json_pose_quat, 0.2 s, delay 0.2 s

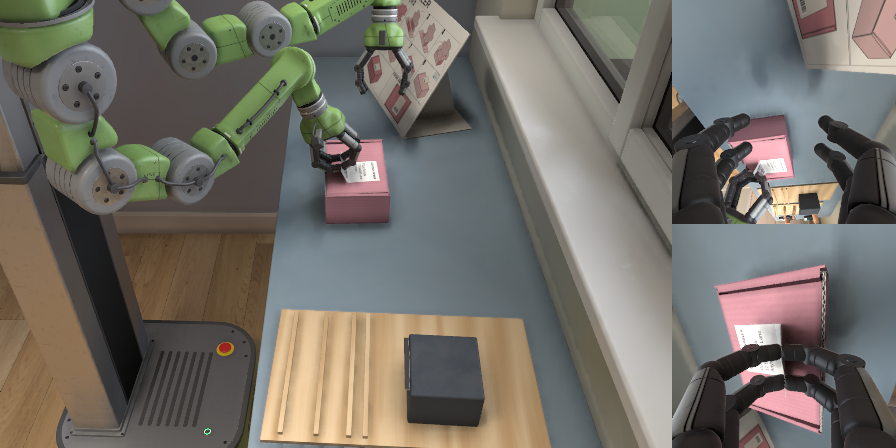R 462 169 831, 39 4 -92, -92 2 -39, 0, tips 19 -8 130, 18 4 130, -18 6 130, -18 -6 131. L 550 394 901, 1 -31 -95, 99 -11 5, 75, tips 18 46 147, 18 -46 146, -18 -46 146, -18 45 147. Base. Camera 492 -992 1623, -3 77 -64, 100 4 0
{"right": {"position": [0.462, 0.169, 0.831], "rotation": [0.155, -0.689, 0.697, -0.124], "gripper": 0.000, "thumb": [0.019, -0.008, 0.130], "index": [0.018, 0.004, 0.130], "middle": [-0.018, 0.006, 0.130], "ring": [-0.018, -0.006, 0.131]}, "left": {"position": [0.550, 0.394, 0.901], "rotation": [0.124, 0.740, 0.654, -0.099], "gripper": 0.075, "thumb": [0.018, 0.046, 0.147], "index": [0.018, -0.046, 0.146], "middle": [-0.018, -0.046, 0.146], "ring": [-0.018, 0.045, 0.147]}, "base": [0.000, 0.000, 0.000]}

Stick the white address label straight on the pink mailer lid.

{"right": {"position": [0.462, 0.168, 0.829], "rotation": [0.137, -0.692, 0.701, -0.107], "thumb": [0.019, -0.010, 0.130], "index": [0.018, 0.005, 0.130], "middle": [-0.018, 0.007, 0.130], "ring": [-0.018, -0.007, 0.131]}, "left": {"thumb": [0.018, 0.046, 0.146], "ring": [-0.018, 0.046, 0.147]}, "base": [0.000, 0.000, -0.001]}
